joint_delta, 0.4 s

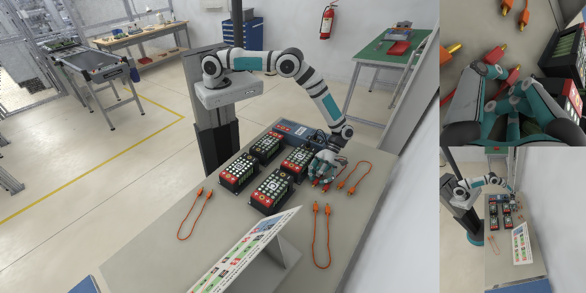R joints -43 81 63 131 -67 54, 587 252 16, 27 -69 -67, -93 -37 0, 21, tips 0 -26 142, -14 5 113, 9 13 147, -6 11 145, 21 7 89. Torso joints 886. Base. Camera 1057 -320 805, -74 21 -64, 36 93 -12

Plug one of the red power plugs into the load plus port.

R500501499500501500480t500509506i495502490m494492498r507486493l499500505 B500500500
